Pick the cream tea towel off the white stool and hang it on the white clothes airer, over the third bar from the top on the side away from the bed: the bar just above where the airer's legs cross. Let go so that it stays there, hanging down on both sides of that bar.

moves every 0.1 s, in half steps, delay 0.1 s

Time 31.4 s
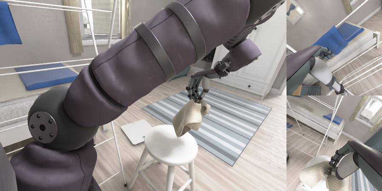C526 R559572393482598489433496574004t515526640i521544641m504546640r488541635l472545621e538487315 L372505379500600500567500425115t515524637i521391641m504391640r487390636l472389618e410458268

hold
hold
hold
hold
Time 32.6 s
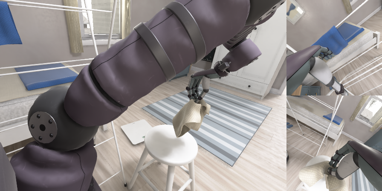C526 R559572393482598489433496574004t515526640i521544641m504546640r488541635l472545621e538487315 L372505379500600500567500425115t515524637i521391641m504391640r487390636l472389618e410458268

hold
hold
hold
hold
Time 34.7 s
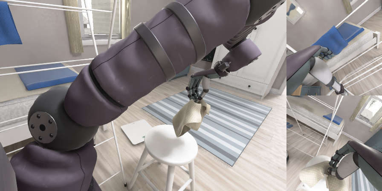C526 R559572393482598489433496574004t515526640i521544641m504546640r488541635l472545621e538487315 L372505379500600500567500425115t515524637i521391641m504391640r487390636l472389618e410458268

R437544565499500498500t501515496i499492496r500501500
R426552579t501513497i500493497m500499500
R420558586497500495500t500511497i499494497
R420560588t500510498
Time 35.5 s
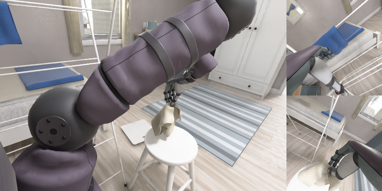C526 R538590417484598486433499575005t515526640i521544642m504547641r488542635l472545621e539494331 L372505379500600500567500425115t515524637i521391641m504391640r487390636l472389618e410458268

R465580535
R489578510
R514570483r500501500
R531560462t500507499
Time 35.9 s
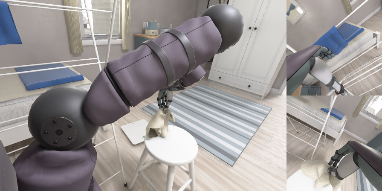C526 R533603423484598487433499575005t515526640i521544642m504547640r488543635l472545621e541501338 L372505379500600500567500425115t515524637i521391641m504391640r487390636l472389618e410458268

R543550448
R551544440
R552544438
R549544442r500501500e520526474
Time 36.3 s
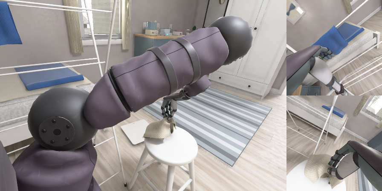C526 R540612415484598487433499575005t515526641i521544642m504547640r488544635l472545621e545507334 L372505379500600500567500425115t515524637i521391641m504391640r487390636l472389618e410458268

R542540450
R536534459
R523522473498500500500
hold
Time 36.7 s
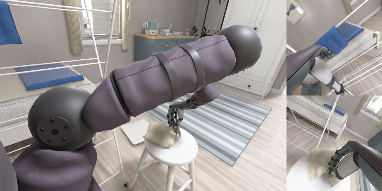C526 R547619407484598487433499575005t515526641i521544642m504547640r488545635l472545621e548510330 L372505379500600500567500425115t515524637i521391641m504391640r487390636l472389618e410458268

R503502495
hold
hold
hold
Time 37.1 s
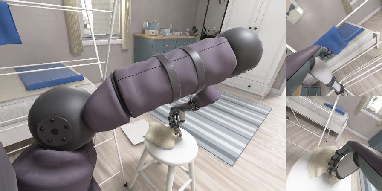C526 R548620406484598486433500575005t515526641i521544642m504547640r488545635l472545621e548511329 L372505379500600500567500425115t515524637i521391641m504391640r487390636l472389618e410458268

hold
hold
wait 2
R512516484
R526534469
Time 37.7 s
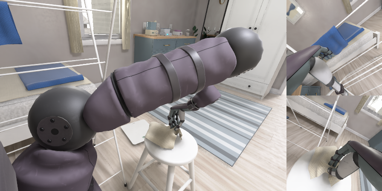C526 R548620406484598486433500575005t515526641i521544642m504547640r488545635l472545621e548511329 L372505379500600500567500425115t515524637i521391641m504391640r487390636l472389618e410458268

R542552452
R548558445i499496498
R546558445
R545552449m500499500r500501500
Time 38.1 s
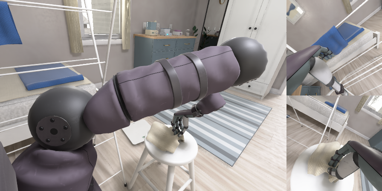C526 R553627400484598486433500575005t515526641i521544642m504547640r488545635l472545621e551517326 L372505379500600500567500425115t515524637i521391641m504391640r487390636l472389618e410458268

R540546454
R531536462i500496498
R520524474t500502499i501503500m500505501r499507501l499507501
Rt500492499i501517500m500515500r499518501l499519501
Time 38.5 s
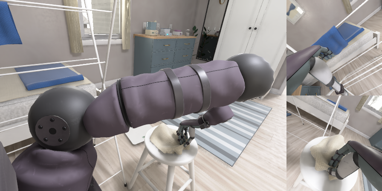C526 R560635393484598486433499575005t515526641i521545642m504547641r488546635l472545621e553523322 L372505379500600500567500425115t515524637i521391641m504391640r487390636l472389618e410458268

R504506493t500487499i500525499m500523500r500522500l500523500
Rt500485499i499521498m500518499r501517500l500522499
Rt500491499i498519498m500514499r501514500l501513499
Rt500497500i499508500m500508500r501510500l501507499
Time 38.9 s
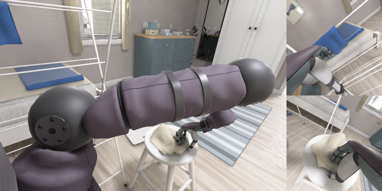C526 R561637391484598486433500575038t515514640i522567641m504568641r487567636l472569621e554525321 L372505379500600500567500425115t515524637i521391641m504391640r487390636l472389618e410458268

Ri500502501m500506500r500508500
Rl500501500
hold
R500496500i500499500m500500501r499500500
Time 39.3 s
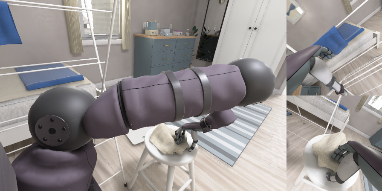C526 R561637391484598486433500575048t515511640i521574641m504576640r488577636l473575620e554525321 L372505379500600500567500425115t515524637i521391641m504391640r487390636l472389618e410458268

R500484498m500499501r500499500e496486501
R503470497m500498501r500498500e494476499
R503458495m500498500r500497500e494470499
R506456493m500498500r500497500
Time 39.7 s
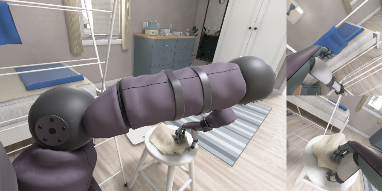C526 R561635391484598486433500575048t515511640i521573641m504575641r488576636l472576621e554523322 L372505379500600500567500425115t515524637i521391641m504391640r487390636l472389618e410458268

R503466495
Rm500499500
hold
hold
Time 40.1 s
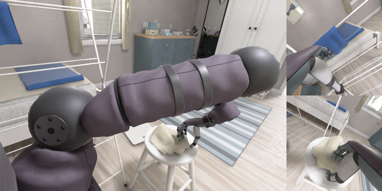C526 R562629390484598486433500575047t515511640i521573641m504573641r488574636l472576621e553519321 L372505379500600500567500425115t515524637i521391641m504391640r487390636l472389618e410458268

hold
R488502507500496498500t500502500i500498500m500499500r500499500l500499500
R475508517500490498500r500498500l500498500
R465514525500486500500t500501500m500498500r500498500
R463514526500486500500t500502500i500498500
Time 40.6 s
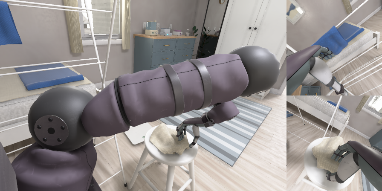C526 R561630391485598486432500573044t515513640i521571641m504572641r488573636l472575621e553519321 L372505379500600500567500425115t515524637i521391641m504391640r487390636l472389618e410458268

R473510520t500501500i500499500
hold
hold
hold
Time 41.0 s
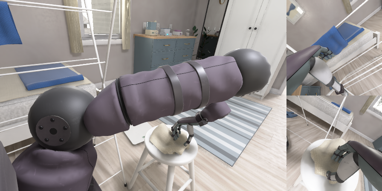C526 R556632395486598485428500569042t515514640i521570641m504571641r488571636l472574621e552521325 L372505379500600500567500425115t515524637i521391641m504391640r487390636l472389618e410458268

hold
R498500500
R498504500
R498508500
R500510498500498500500
R500510498
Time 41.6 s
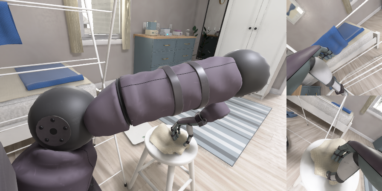C526 R556633395486598485428500569041t515514640i521570641m504571641r488571636l472574621e552521325 L372505379500600500567500425115t515524637i521391641m504391640r487390636l472389618e410458268

R500510498
R498512500
R498512500
R498512500
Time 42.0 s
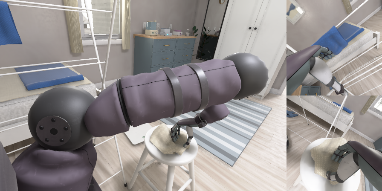C526 R556635395486598485427500568042t515514640i521570641m504571641r488571636l472574621e553523325 L372505379500600500567500425115t515524637i521391641m504391640r487390636l472389618e410458268

R498512500
R500514500
R500514500i500501500
R500514498
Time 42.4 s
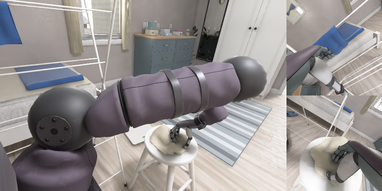C526 R556637395486598485427500568042t515514640i521570641m504571641r488571636l472574621e553525326 L372505379500600500567500425115t515524637i521391641m504391640r487390636l472389618e410458268

R499514498
R500498500t500499500
hold
R500496498
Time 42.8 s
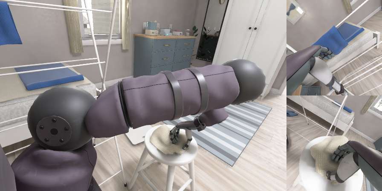C526 R556639395486598485427500568041t515514640i521570641m504570640r488571635l472574621e553526326 L372505378500600500567500425115t515524637i521391641m504391640r487390636l472389618e410458268

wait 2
Rr500500501
hold
R499500498
R499502498t500501500i500499500m500498500r500498500l500499500
Rt500505500i500495500m500495500r500494500l500495500
R499504498
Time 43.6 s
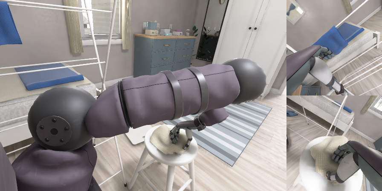C526 R556638395486598485427500568041t515514640i521570641m504570641r488570636l472573621e553526326 L372505379500600500567500425115t515524637i521391641m504391640r487390636l472389618e410458268

Rt500505500i500495500m500495500r500494500l500495500
Rt500504500i500495500m500495500r500494500l500495500
Rt500504500i500495500m500495500r500494500l500495500
Rt500505500i500494500m500495500r500494500l500495500
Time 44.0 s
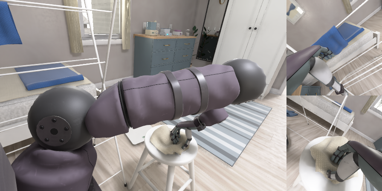C526 R556638395486598485427500568031t515518640i521564641m504564640r488563636l472566621e553526326 L372505379500600500567500425115t515524637i521391641m504391640r487390636l472389618e410458268

Rt500505500i500494500m500495501r500494500l500495500
R499504498t500506499i500494499m500495500r500494500l500495500
Rt500506499i500493499m500495500r500494499l500495500
Rt500506500i500494500m500494500r500494499l500495500
